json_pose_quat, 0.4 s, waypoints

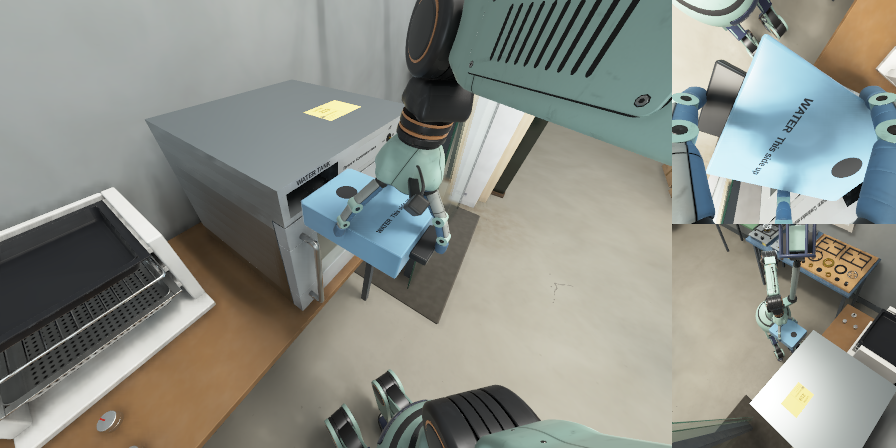R 252 -65 400, 11 4 -99, 93 34 11, 142, tips 0 -92 140, 81 46 139, -81 46 139. Base. Head -32 44. Camera 51 167 672, 61 -38 -70, -53 -85 0
{"arm": {"position": [0.252, -0.065, 0.400], "rotation": [0.034, 0.572, 0.818, 0.045], "gripper": 0.142, "thumb": [0.000, -0.092, 0.140], "index": [0.081, 0.046, 0.139], "middle": [-0.081, 0.046, 0.139]}, "base": [0.000, 0.000, 0.000], "head": [-0.556, 0.770]}

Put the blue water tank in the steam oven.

{"arm": {"position": [0.274, -0.057, 0.401], "rotation": [0.037, 0.569, 0.820, 0.046], "thumb": [0.000, -0.061, 0.149], "index": [0.041, 0.024, 0.150], "middle": [-0.036, 0.022, 0.150]}}
